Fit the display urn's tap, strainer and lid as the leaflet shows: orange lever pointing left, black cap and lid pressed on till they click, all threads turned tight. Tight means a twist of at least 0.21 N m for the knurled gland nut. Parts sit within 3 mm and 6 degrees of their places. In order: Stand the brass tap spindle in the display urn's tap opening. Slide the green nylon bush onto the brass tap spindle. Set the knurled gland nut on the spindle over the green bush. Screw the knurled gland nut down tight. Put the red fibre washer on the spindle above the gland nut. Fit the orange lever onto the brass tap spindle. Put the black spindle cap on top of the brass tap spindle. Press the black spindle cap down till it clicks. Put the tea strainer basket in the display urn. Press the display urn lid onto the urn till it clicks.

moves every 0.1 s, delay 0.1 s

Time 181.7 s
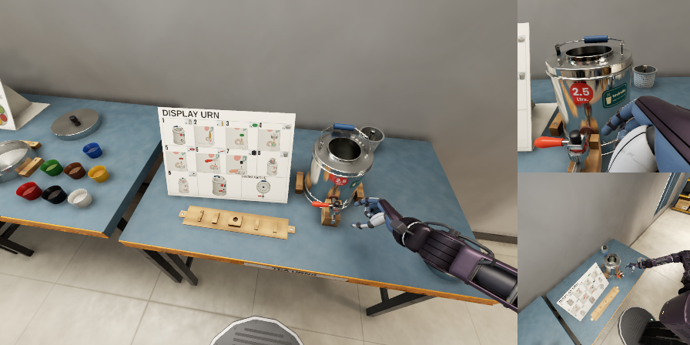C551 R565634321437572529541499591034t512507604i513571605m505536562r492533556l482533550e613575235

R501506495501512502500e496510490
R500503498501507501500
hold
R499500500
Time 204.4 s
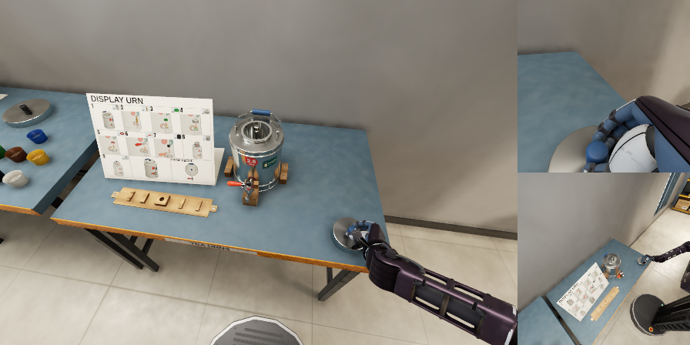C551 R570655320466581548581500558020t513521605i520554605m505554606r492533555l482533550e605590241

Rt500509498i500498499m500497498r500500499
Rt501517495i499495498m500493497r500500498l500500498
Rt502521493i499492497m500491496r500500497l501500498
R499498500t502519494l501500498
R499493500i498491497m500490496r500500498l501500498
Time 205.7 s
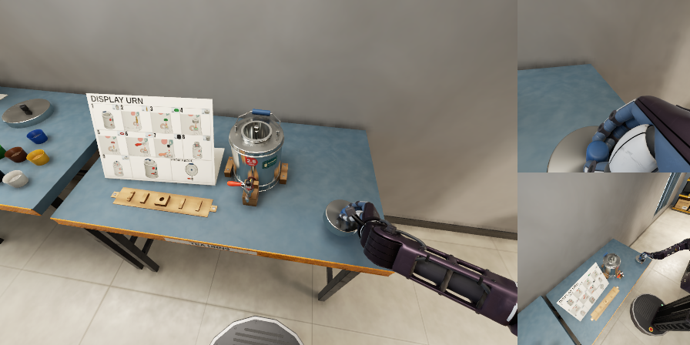C551 R560639328462581545577500564017t513523604i519553605m505553605r492533549l482533544e606586247

R468461529500493500500
R468461529500493500500
R467461530500493500500e486491536
R467461530500493500500r499501499l500501499e484488537
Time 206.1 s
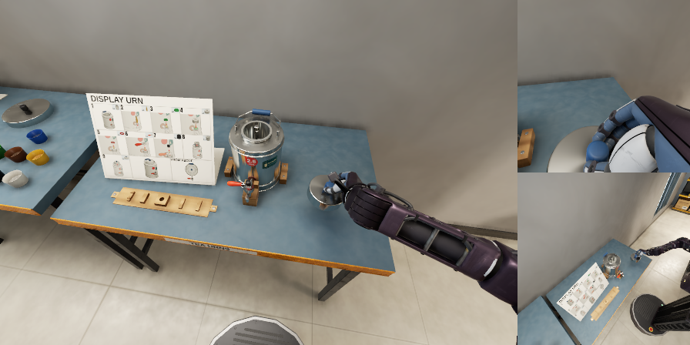C551 R547623340458581541571501571017t513523604i519553605m505553605r492534548l482534543e602585260

R467461530500493500500e482488536
R467461529500493501500e481486535
R467461529500493501500
R467462529501493500500t500519494r500501500
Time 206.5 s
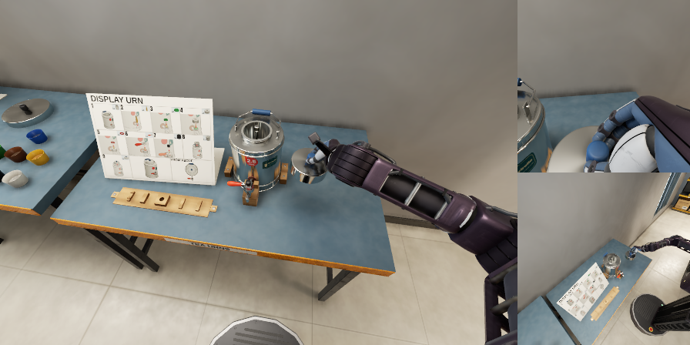C551 R534607353453581536563502577017t513523604i519553605m505553605r491535547l482535543e594580275

R467463530501493500500
R464465532500492500500
R463470533500492501500
R460479535500493501500e463483528
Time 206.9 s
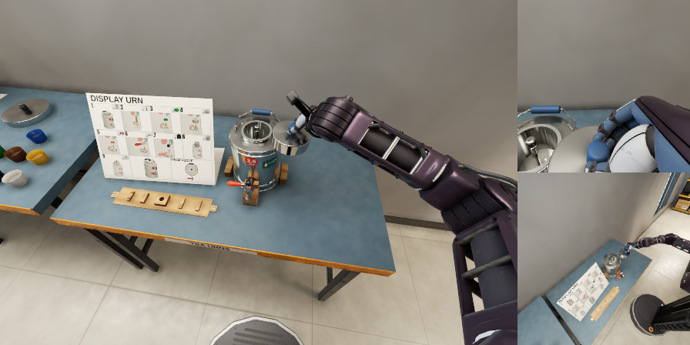C551 R520593365450581531555502584017t512523604i519553605m505553605r491536547l482535543e584573289

R459489536501493500500e458486526
R459500536501493500500e456491522
R463510533500494500500
R474516523500496500500
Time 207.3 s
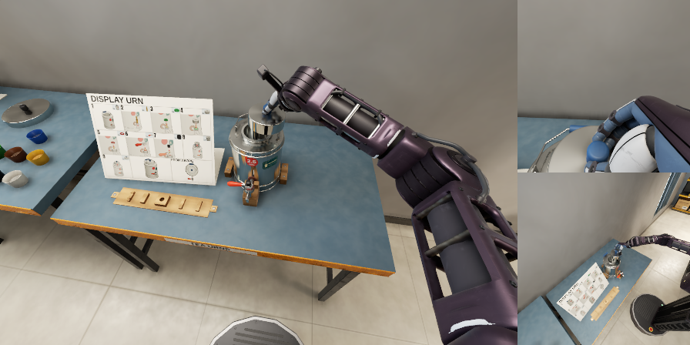C551 R505590380446580526546502589017t512523604i519553605m505553605r491536547l482535543e567568299

R485517512
R495513503
R499505500
hold
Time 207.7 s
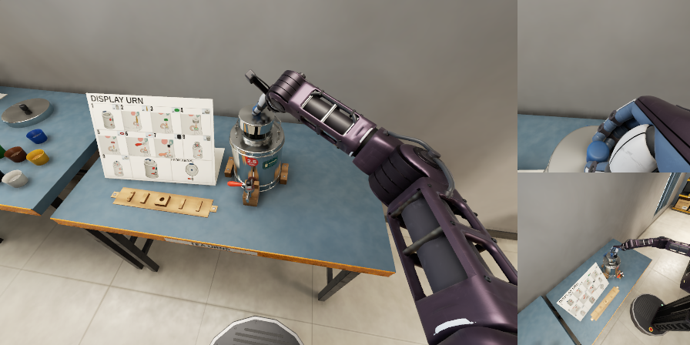C551 R499596385446580524543502590017t512523604i519553605m505553605r491536547l482535543e558569302

hold
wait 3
R500499498
hold
hold
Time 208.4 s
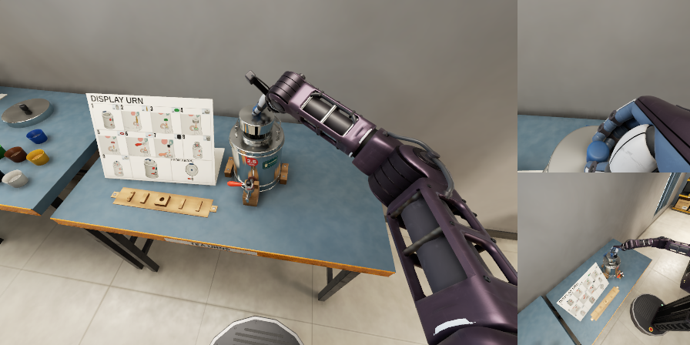C551 R499596385446580524544502590017t512523604i519553605m505553605r491536547l482535543e558569302

hold
R498504499498500499500
R498509499495500498500
R497511500493500497500
R497511500493500498500
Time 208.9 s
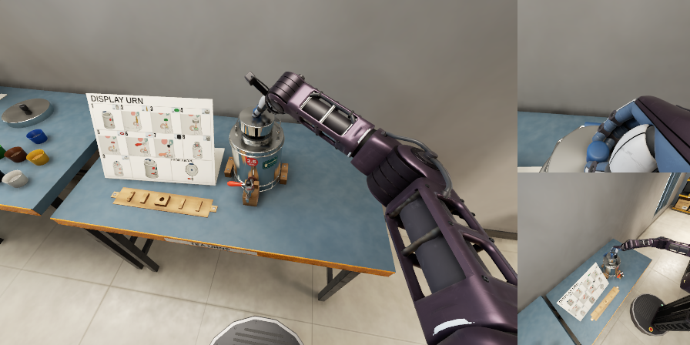C551 R499598385447582522544505590017t512523604i519553605m505553605r491536547l482535543e556569302

R498511499
R499511498498500499500
R500511498
R500510499t502519494i500493498m500491497
